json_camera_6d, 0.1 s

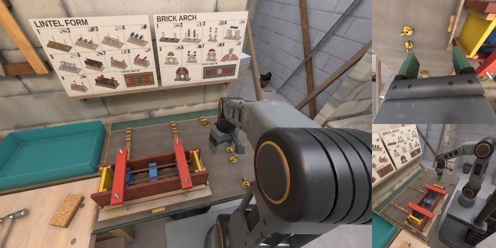R 143 84 619, -1 72 69, -89 32 -34, 74. Base. Head -12 44. Camera 677, 0 -72 -69
{"arm": {"position": [0.143, 0.084, 0.619], "rotation": [0.462, 0.617, -0.637, -0.887, 0.315, -0.337], "gripper": 0.074}, "base": [0.000, 0.000, 0.000], "head": [-0.209, 0.767]}

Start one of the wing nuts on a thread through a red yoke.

{"arm": {"position": [0.196, 0.087, 0.649], "rotation": [0.492, 0.604, -0.628, -0.871, 0.341, -0.354], "gripper": 0.074}, "base": [0.000, 0.000, 0.000], "head": [-0.208, 0.766]}
